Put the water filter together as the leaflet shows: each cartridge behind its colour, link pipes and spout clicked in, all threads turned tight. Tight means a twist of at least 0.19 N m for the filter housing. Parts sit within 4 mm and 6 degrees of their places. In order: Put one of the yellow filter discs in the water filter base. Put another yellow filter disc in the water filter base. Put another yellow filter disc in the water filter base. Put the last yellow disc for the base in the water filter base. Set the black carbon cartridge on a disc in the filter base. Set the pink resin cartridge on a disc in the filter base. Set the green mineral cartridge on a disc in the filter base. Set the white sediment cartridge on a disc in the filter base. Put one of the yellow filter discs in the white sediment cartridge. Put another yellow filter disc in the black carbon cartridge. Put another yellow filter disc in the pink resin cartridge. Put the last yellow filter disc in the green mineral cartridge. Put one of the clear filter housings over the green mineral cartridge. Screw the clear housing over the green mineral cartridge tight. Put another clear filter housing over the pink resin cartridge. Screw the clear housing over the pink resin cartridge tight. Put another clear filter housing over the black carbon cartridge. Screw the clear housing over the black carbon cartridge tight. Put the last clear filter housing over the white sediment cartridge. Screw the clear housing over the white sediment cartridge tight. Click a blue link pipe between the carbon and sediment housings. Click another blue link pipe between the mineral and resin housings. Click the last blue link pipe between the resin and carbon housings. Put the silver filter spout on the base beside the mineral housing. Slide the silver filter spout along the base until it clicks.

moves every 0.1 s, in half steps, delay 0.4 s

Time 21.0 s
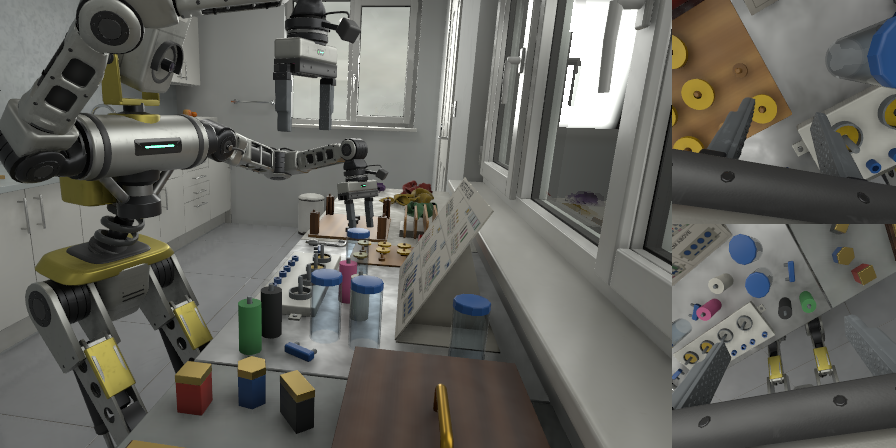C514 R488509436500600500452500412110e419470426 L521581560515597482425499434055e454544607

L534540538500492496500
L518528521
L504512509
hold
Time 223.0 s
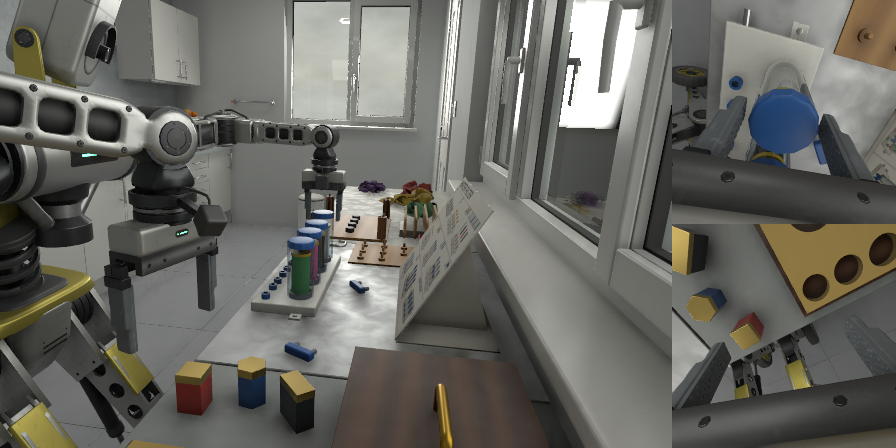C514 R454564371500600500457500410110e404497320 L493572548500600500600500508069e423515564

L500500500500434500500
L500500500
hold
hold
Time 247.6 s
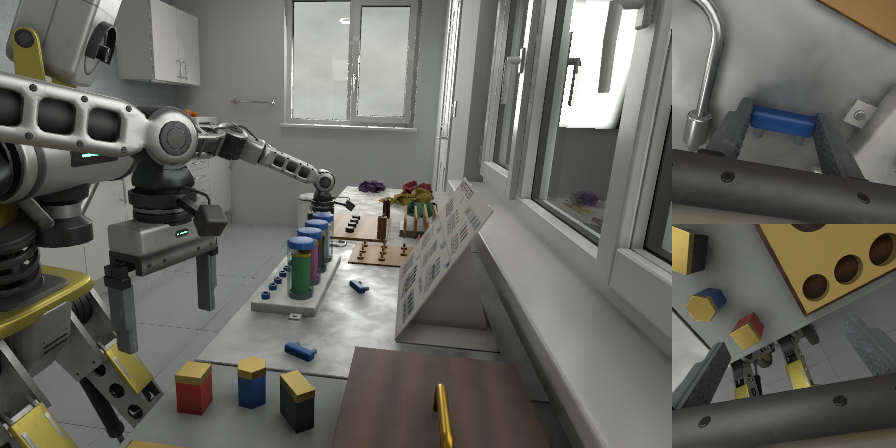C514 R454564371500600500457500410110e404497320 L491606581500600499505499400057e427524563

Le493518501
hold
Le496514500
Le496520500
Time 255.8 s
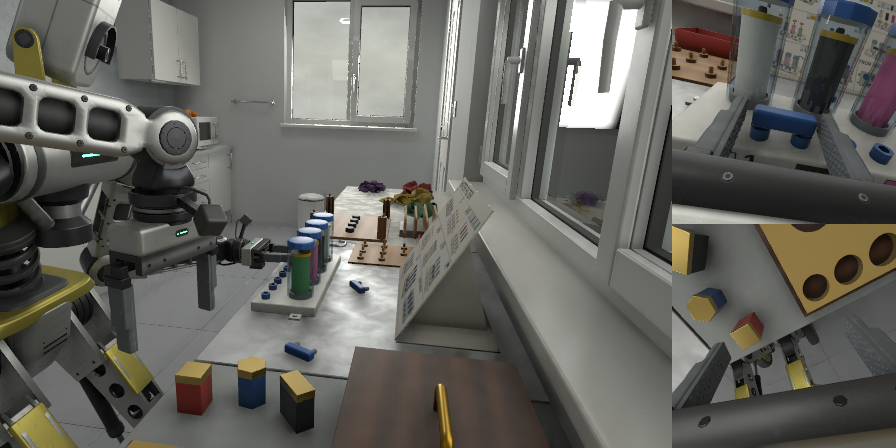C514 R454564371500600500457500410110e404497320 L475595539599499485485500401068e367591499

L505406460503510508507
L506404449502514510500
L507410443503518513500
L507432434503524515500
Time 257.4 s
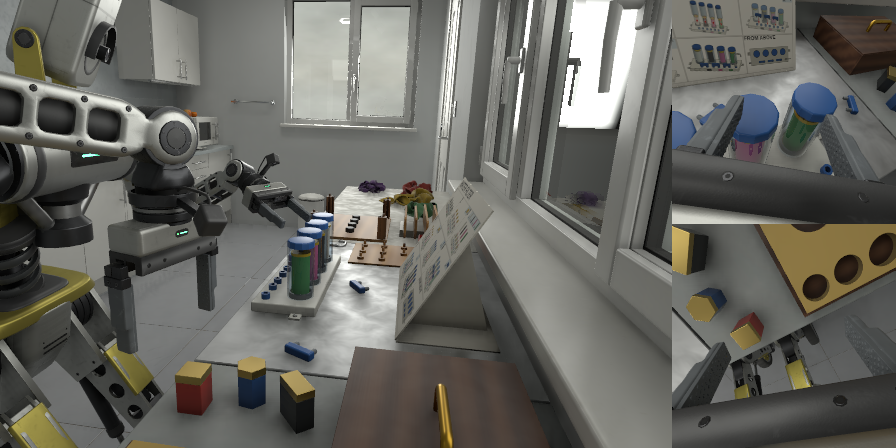C514 R454564371500600500457500410110e404497320 L479563498566544439432501427075e382574547

L501500455520530513500e585442531
L500500457521530511500e586446517
L500500457520530510500e586456504
L499500459520530508500e586472486
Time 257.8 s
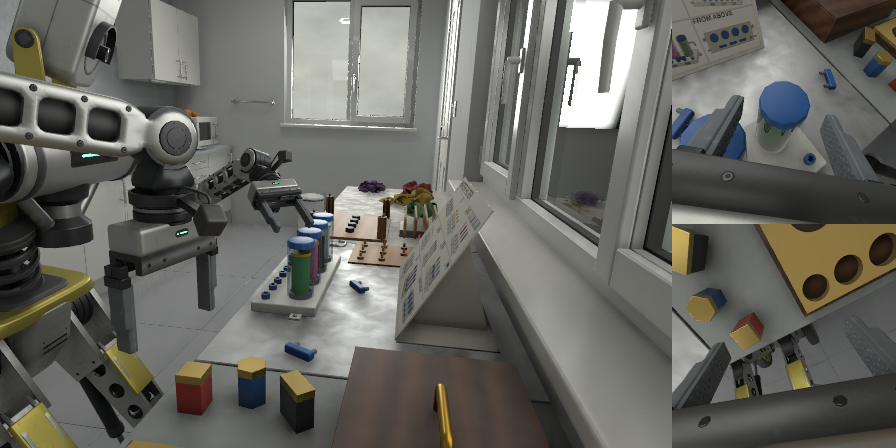C514 R454564371500600500457500410110e404497320 L479564488545559433417500444075e399563557

L499500459520530508500e586492468
L501498458521532507500e589504454
L501500458522532505500
L501512458523530503500
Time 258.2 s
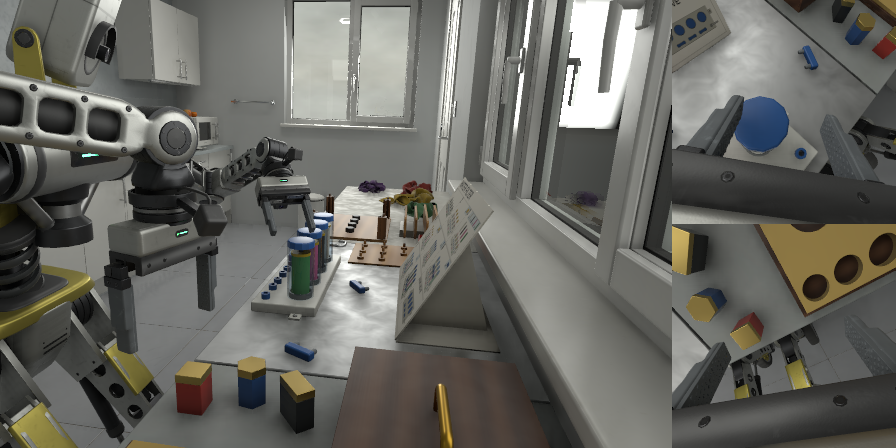C514 R454564371500600500457500410110e404497320 L479564479525572436407500464075e417554559

L503526459524530501500
L503536459524530501500
L504538457524530501500
L504540457523530499500
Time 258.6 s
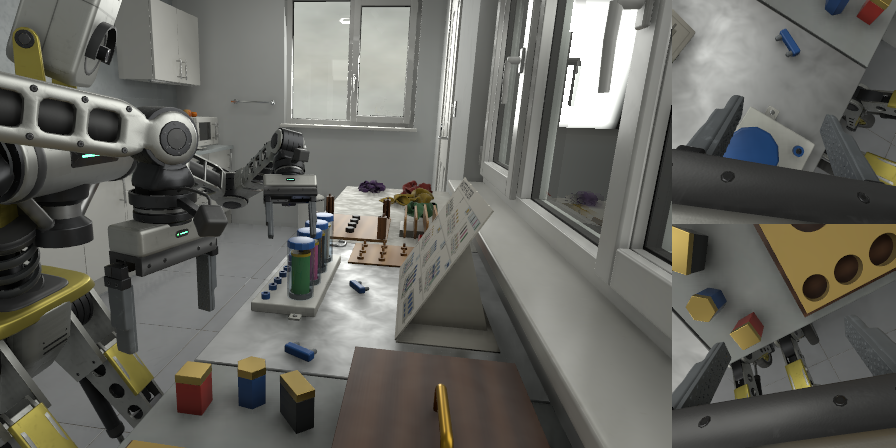C514 R454564371500600500457500410110e404497320 L480564471509582443401500484075e431555551

L505540455522530496500e544492446
L507540456522530496500e542482450
L508538454523530494500e540482444
L508538450522530493500e539478442
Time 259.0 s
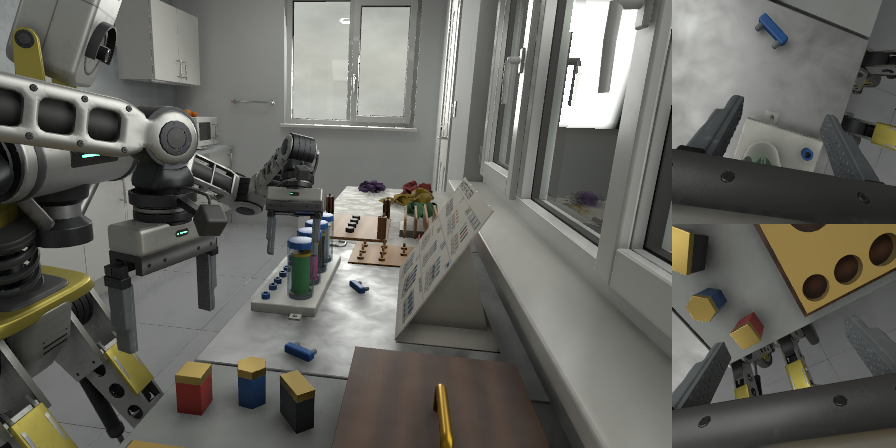C514 R454564371500600500457500410110e404497320 L481573461496592460400500509075e447556535

L510538446522530491500e538476439
L512540443521530490500
L512540438519530490500
L514540433517528489500
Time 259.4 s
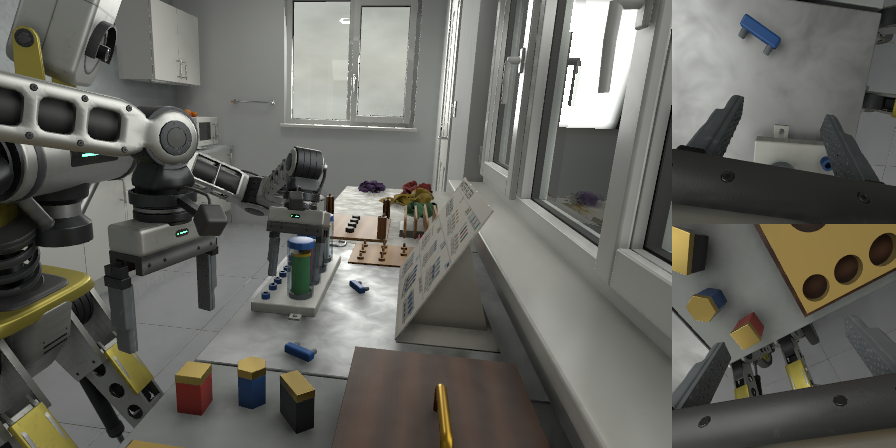C514 R454564371500600500457500410110e404497320 L482580452492597476404500529075e453554527

L514542433517524489500
L510542446511516492500
L507538465505510494500
L504524484
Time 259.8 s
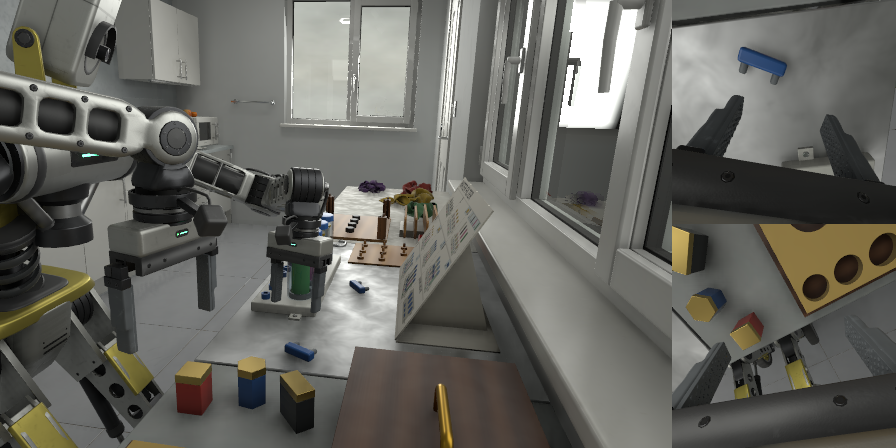C514 R454564371500600500457500410110e404497320 L485590438496600494414500552075e462550507

hold
hold
hold
L500518500
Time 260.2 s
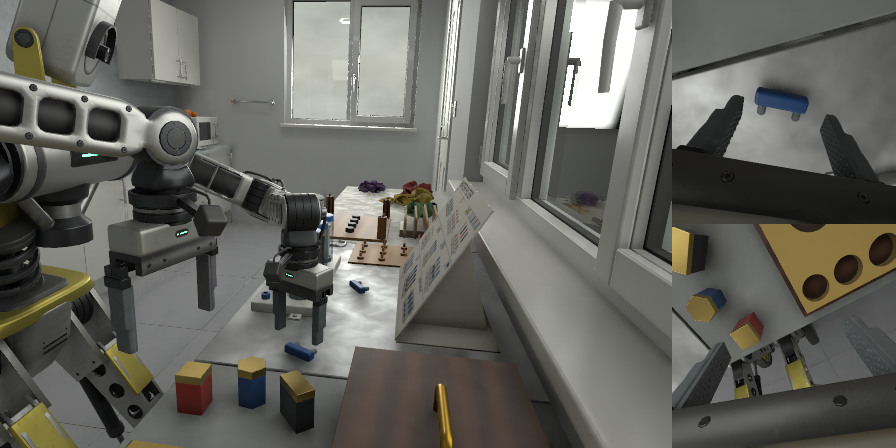C514 R454564371500600500457500410110e404497320 L487598430500600501419500559075e462551497

L498536499499498502500
L498538499
L500528500
L500518500
L500510500
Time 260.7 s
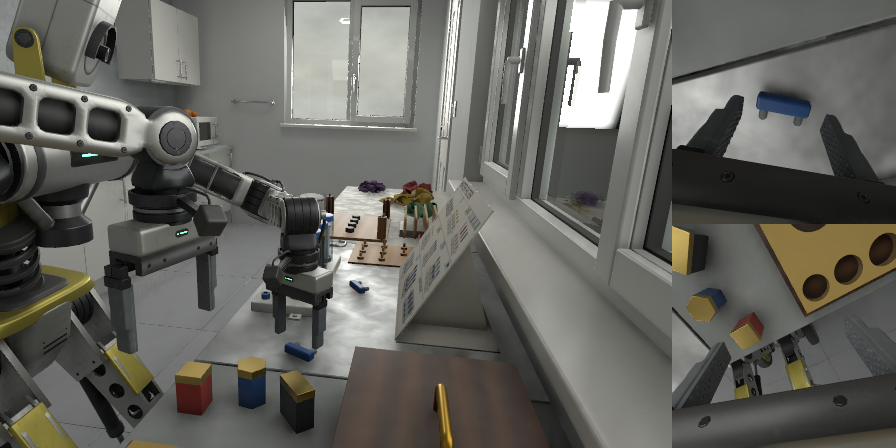C514 R454564371500600500457500410110e404497320 L487600430500600500419500559075e461553497

L500504500
hold
L500500500500500500460
L500500500500500500460
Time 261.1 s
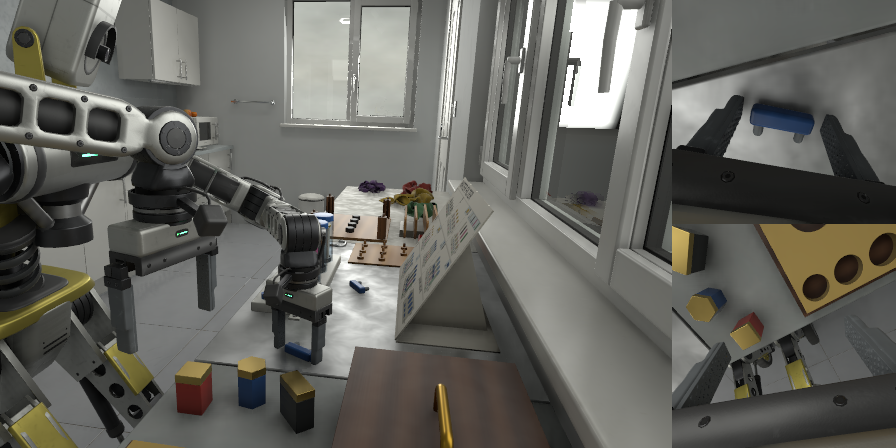C514 R454564371500600500457500410110e404497320 L487605430500600500419500558075e461554497

L500500500500500500460
L500500500500500500490
L500500500500500500490
L500500500500500500490
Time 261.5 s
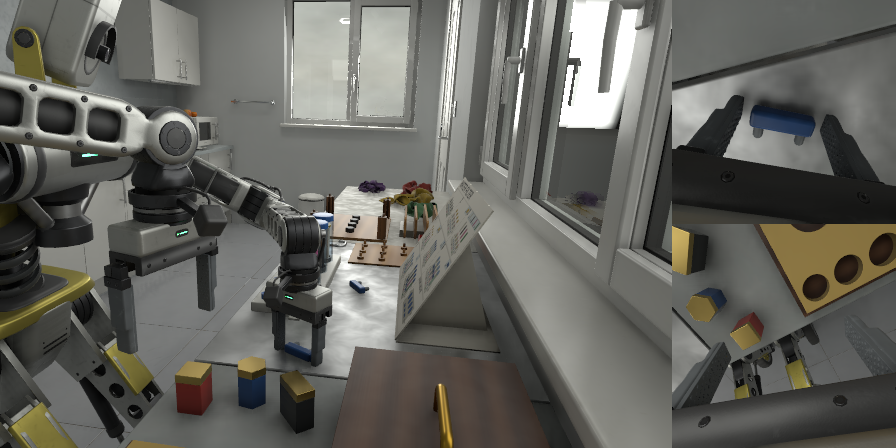C514 R454564371500600500457500410110e404497320 L487606430500600500419500558057e460554497

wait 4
L499468502499500502500
L499438506496500503500
L494430515486500511500
L488440523475500518500
L485446524470500523500
L485452519470500523500
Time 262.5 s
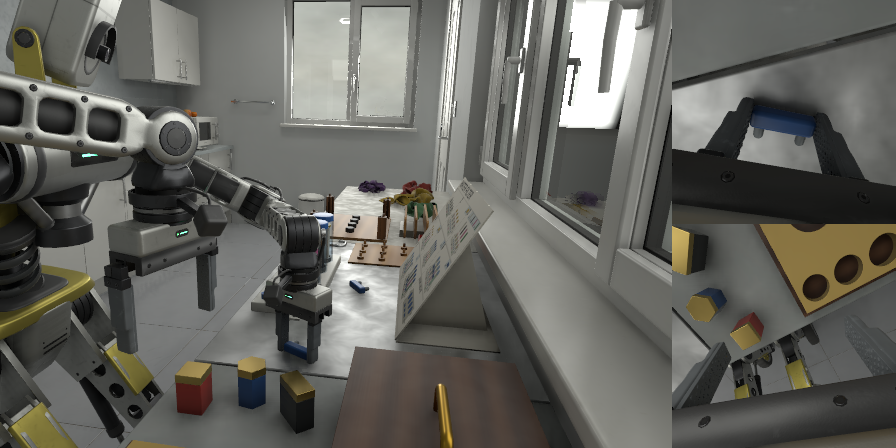C514 R454564371500600500457500410110e404497320 L486602430499600499419500558057e461552498

L486454518470500523500
L489452517470500523500
L490452515470502523500
L488450514468500522500
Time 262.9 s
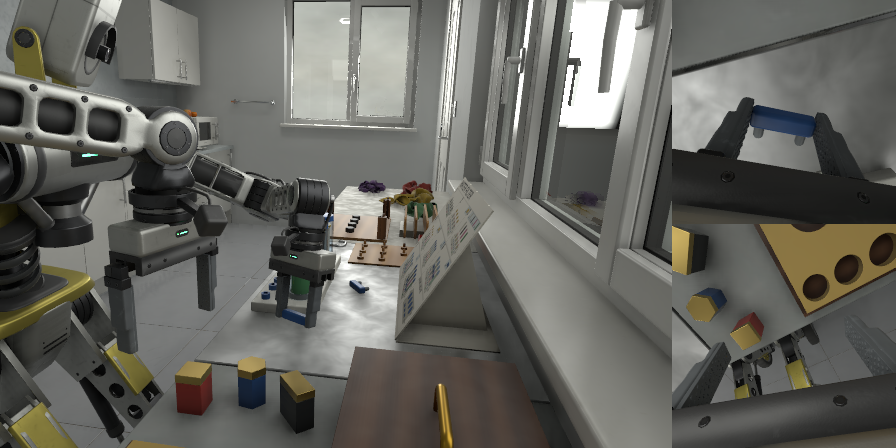C514 R454564371500600500457500410110e404497320 L484589434487597481419500558057e460552509

L490450515469500525500
L490450515469500525500
L491450513470500523500
L490448515468500522500
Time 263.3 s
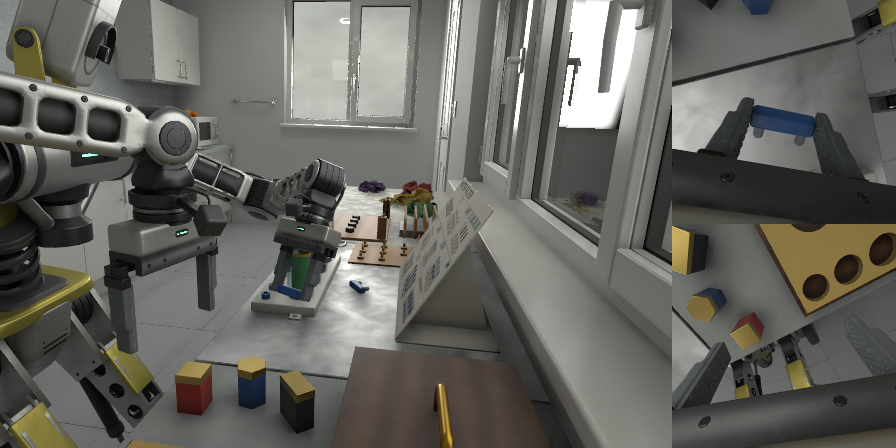C514 R454564371500600500457500410110e404497320 L482578438471587460419500559057e458554516

L490448515470500523500
L492448516470500523500
L491448518470502523500e488508514
L491446518467500524500e488510514
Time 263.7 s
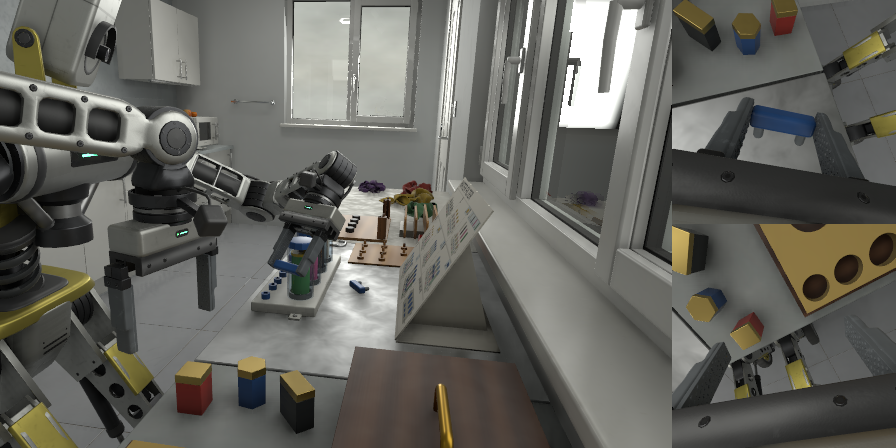C514 R454564371500600500457500410110e404497320 L479567441458570442419500558057e455556521

L493446519467500524500
L492446520470500523500
L490446524470500523500
L490448528470500523500
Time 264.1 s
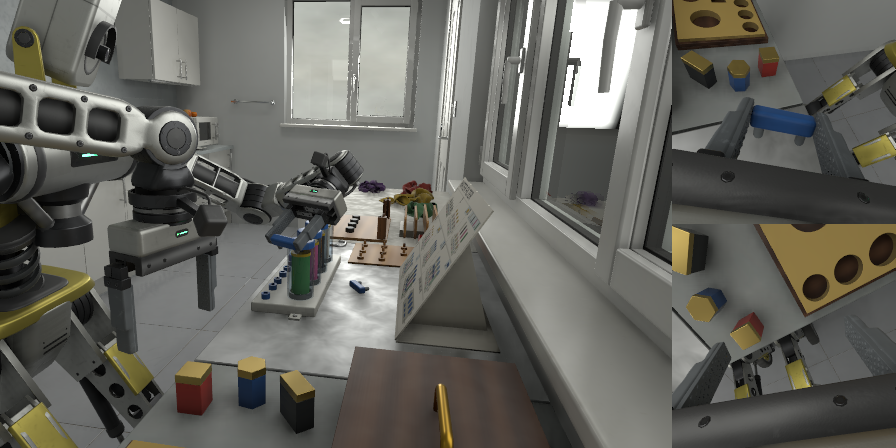C514 R454564371500600500457500410110e404497320 L477558444449550430419500559057e453558523

L488452537470502523500
L486460549471500521500
L479476570482496513500
L474492586493492505500
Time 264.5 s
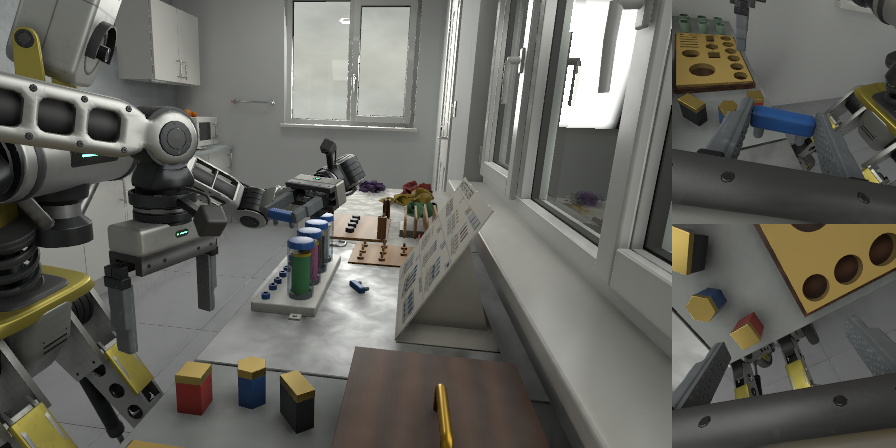C514 R454564371500600500457500410110e404497320 L475544449443520420419500558057e448562526

L480498569497480501500e441500571
L491500538500470500500e438498563
L499500520500470500500e446500548
L500502513500474500500
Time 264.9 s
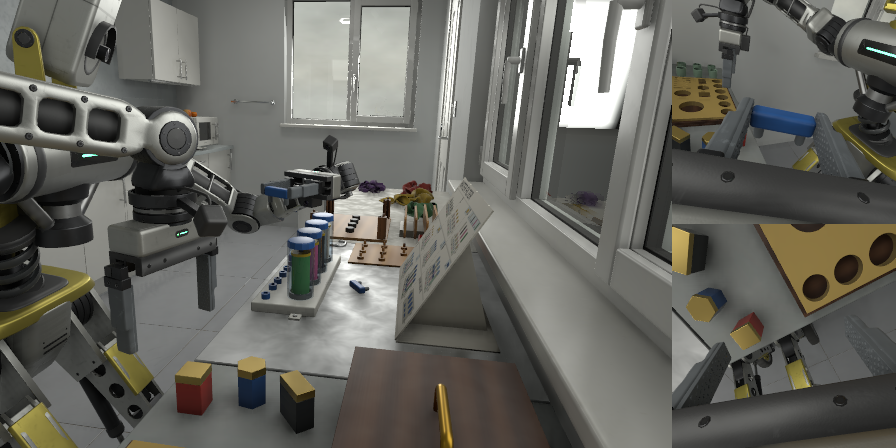C514 R454564371500600500457500410110e404497320 L472537462444500417417500556057e440566534

L502502510500480500500
L502500505500486500500
hold
L500500500500498500500
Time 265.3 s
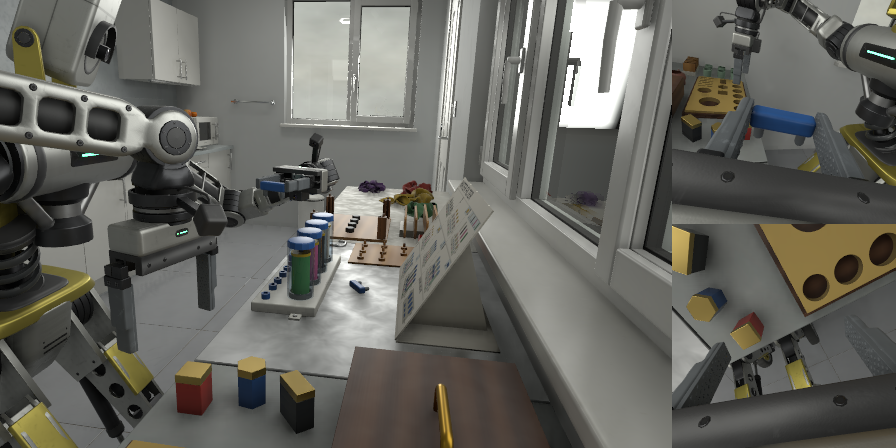C514 R454564371500600500457500410110e404497320 L470537470461500408408500539057e428566545

hold
hold
L501504503500494500500
L500506504500488500500
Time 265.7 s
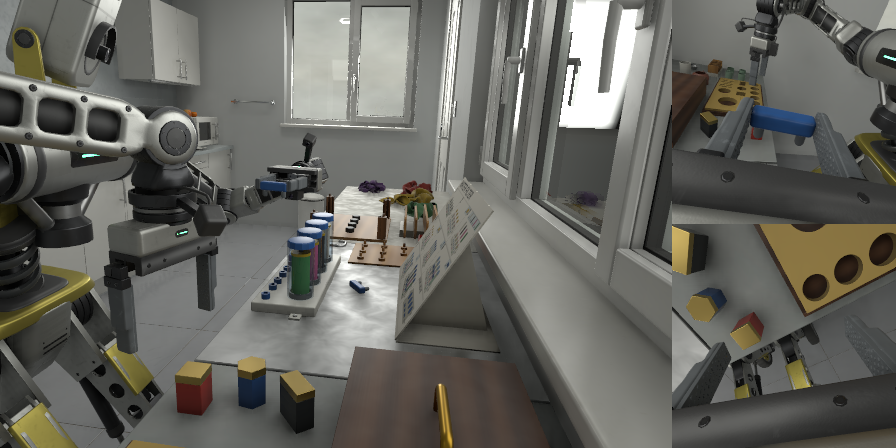C514 R454564371500600500457500410110e404497320 L470537471469500405405500531057e425566547

L501510507500482500500
L502514510500476500500
L503518513500470500500
L503520513500466500500
L504522513500462500500
